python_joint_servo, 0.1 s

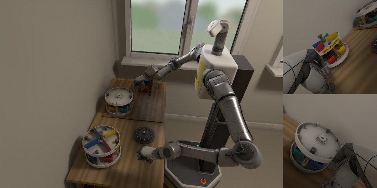R joints 26 45 -50 124 14 -84 68, 564 -201 174, 1 0 -100, 100 -5 1, 20, tips 14 25 134, 16 77 135, 7 47 80, -11 43 71. L joints -27 73 -13 120 26 -19 36, 439 476 150, 20 -5 -98, -94 27 -21, 12, tips 16 -31 122, 18 -72 124, 7 -47 80, -11 -43 71. Torso joints 809. Base. Camera 394 1145 1129, 9 -80 -59, -99 -12 2
right.servo_j([0.452, 0.786, -0.871, 2.158, 0.248, -1.469, 1.193])
right.gripper.move(0.020)
right.move_thumb(0.014, 0.025, 0.134)
right.move_index(0.016, 0.077, 0.135)
right.move_middle(0.007, 0.047, 0.080)
right.move_ring(-0.011, 0.043, 0.071)
left.servo_j([-0.469, 1.283, -0.228, 2.103, 0.457, -0.334, 0.630])
left.gripper.move(0.012)
left.move_thumb(0.016, -0.031, 0.122)
left.move_index(0.018, -0.072, 0.124)
left.move_middle(0.007, -0.047, 0.080)
left.move_ring(-0.011, -0.043, 0.071)
torso.move(0.809)
base.move(0.000, 0.000, 0.000)

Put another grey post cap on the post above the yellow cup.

right.servo_j([0.341, 0.879, -0.833, 2.210, 0.227, -1.411, 1.209])
right.move_middle(0.007, 0.047, 0.079)
right.move_ring(-0.011, 0.044, 0.070)
left.servo_j([-0.468, 1.283, -0.229, 2.102, 0.458, -0.334, 0.629])
left.move_thumb(0.016, -0.030, 0.122)
left.move_middle(0.006, -0.048, 0.080)
